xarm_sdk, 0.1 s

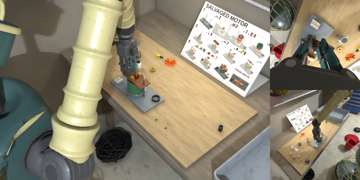R 666 -22 127, 0 -1 -100, 100 -6 0, 27. Base. Camera -227 -681 1068, 58 41 -70, 55 -83 -3
arm.set_servo_cartesian([665.9, -21.7, 127.0, -180.0, 0.3, 86.7])
arm.set_gripper_position(209)
base.move(0.0, 0.0, 0.0)

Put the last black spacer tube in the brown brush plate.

arm.set_servo_cartesian([666.2, -21.8, 140.7, -180.0, 0.4, 86.7])
arm.set_gripper_position(269)
